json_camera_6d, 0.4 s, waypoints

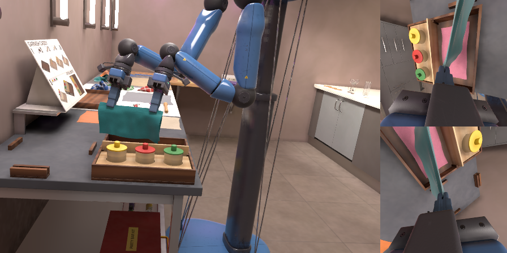R -289 -83 1209, -24 96 -17, -10 -19 -98, 2. L -131 -62 1188, -25 95 -17, 9 20 98, 2. Base. Camera 1286, 10 -96 -26
{"right": {"position": [-0.289, -0.083, 1.209], "rotation": [0.965, 0.221, -0.140, -0.097, -0.194, -0.976], "gripper": 0.002}, "left": {"position": [-0.131, -0.062, 1.188], "rotation": [-0.965, -0.223, 0.138, 0.094, 0.199, 0.975], "gripper": 0.002}, "base": [0.000, 0.000, 0.000]}

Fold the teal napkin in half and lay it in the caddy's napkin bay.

{"right": {"position": [-0.252, -0.059, 1.147], "rotation": [0.987, 0.159, 0.031, 0.058, -0.163, -0.985], "gripper": 0.003}, "left": {"position": [-0.092, -0.045, 1.153], "rotation": [-0.987, -0.155, -0.031, -0.056, 0.166, 0.984], "gripper": 0.003}, "base": [0.000, 0.000, -0.001]}
